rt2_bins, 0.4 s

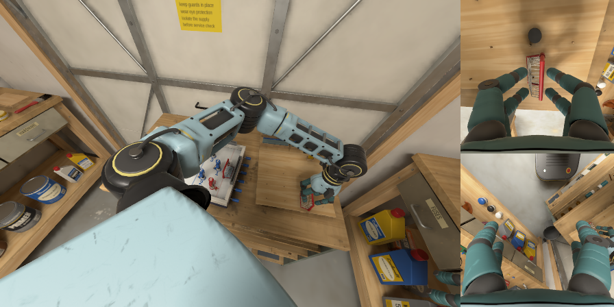R 358 -203 289, 0 0 -100, 0 100 0, 112, tips 19 -66 131, 19 66 131, -19 66 131, -19 -66 131. L 486 79 60, -4 4 -100, 64 -77 -5, 27, tips 19 21 131, 19 -22 131, -19 -22 131, -19 21 131. Base. Head 53 50. Camera 100 61 600, 38 52 -77, 80 -60 0

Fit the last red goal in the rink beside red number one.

0 128 128 128 128 128 128 0 128 128 128 128 128 128 128 128 128 128 128 128 128 128 128 128 128 128 213 128 125 128 128 132 128 128 132 128 128 124 128 128 128 128 128 128
